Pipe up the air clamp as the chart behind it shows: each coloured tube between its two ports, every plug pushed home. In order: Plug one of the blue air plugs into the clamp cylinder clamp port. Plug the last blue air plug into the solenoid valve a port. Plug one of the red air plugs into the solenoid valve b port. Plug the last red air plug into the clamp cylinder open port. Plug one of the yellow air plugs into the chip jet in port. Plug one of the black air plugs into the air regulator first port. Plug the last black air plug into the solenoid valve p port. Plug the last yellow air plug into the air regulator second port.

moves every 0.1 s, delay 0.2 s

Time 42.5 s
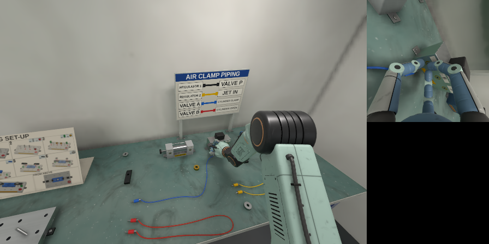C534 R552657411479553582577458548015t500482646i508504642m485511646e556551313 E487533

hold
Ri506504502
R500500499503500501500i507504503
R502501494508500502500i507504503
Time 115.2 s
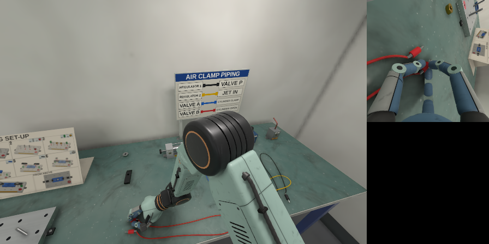C534 R450666314423562489457461581009t500486647i509505645m489508647e516545299 E487533

hold
R500501500
R500502500
Rm504493497
Ri499499500
Rt500504498i498499499m505492496
hold
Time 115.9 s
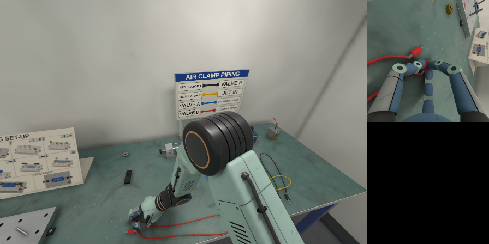C534 R450666314423562489457461581009t500487646i508505645m489509647e516545299 E487533

R500500500
R500497500m505491496
R500493500
R500490500t500506497i499499499
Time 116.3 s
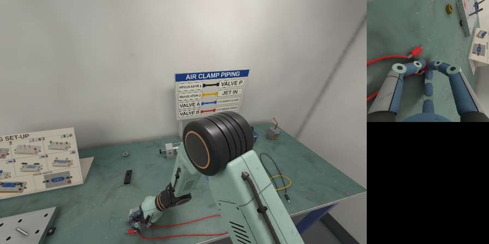C534 R450666314423562489457461581007t500486646i507504644m489509647e516545299 E487533

R500488500
R500486500m506491496
R500486500i499499500
R500487500
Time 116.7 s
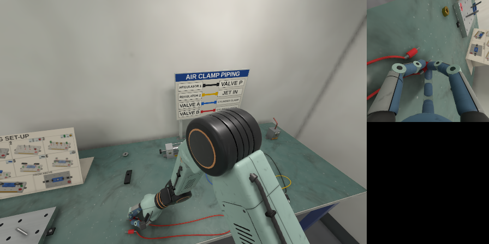C534 R450662314423562489457461581007t500486646i506503643m489508647e518542297 E487533

R500491500t500507497
R500496500i499500499m506491495
hold
Rt500506498
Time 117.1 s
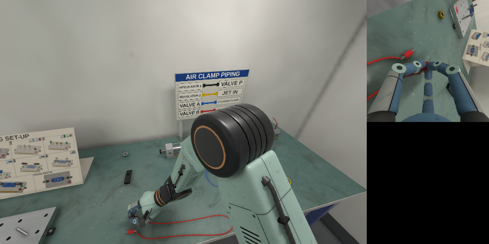C534 R450657314423563489457461581006t500486646i505503643m489508647e520539294 E487533

hold
R502495503t500507497
R507486507500501500500
R512476512i501500501m504491497
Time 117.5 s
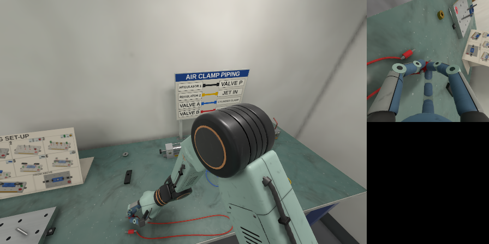C534 R450657314423562489457461581006t500486647i504503642m490507646e520538294 E487533

R516469515500501500500
R519468518501503501500
R523469522502505501500t500506497i501501500m504492496
R527475525502508502500t500505498i501501501m504493497
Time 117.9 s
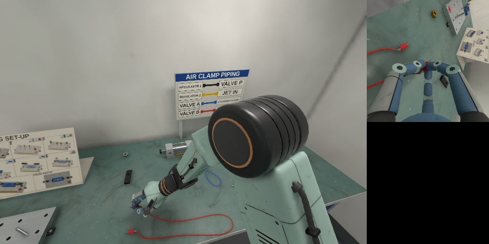C534 R456645320422562491458460582006t500486647i505503643m489507647e526533289 E487533

R531482530503511503500i502501501m504494497
R534490533505514503500i501501501m504493497
R535498534506516503500
R534502533506517502500m503494497
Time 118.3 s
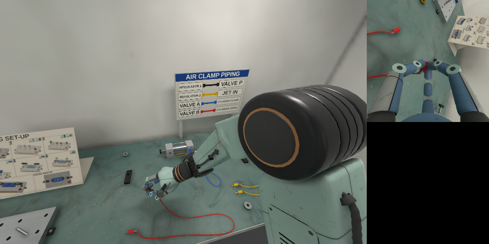C534 R468636332420560504471456585008t500485647i506504644m489507647e535527284 E487533

R534504533506518502500i501500500
R534504533506518502500m503494498
R536504534506518501500
R535504534507517501500t500506497i499500500m504493497
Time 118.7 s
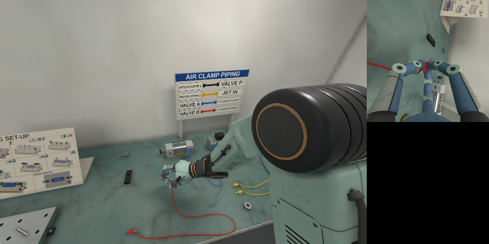C534 R484636347422555530495447585008t500486647i507504644m488507647e541527285 E487533

R535505534507517500500m505493497
R535504534507518500500
R535504534507518499500t500505498
R534504534507518499500
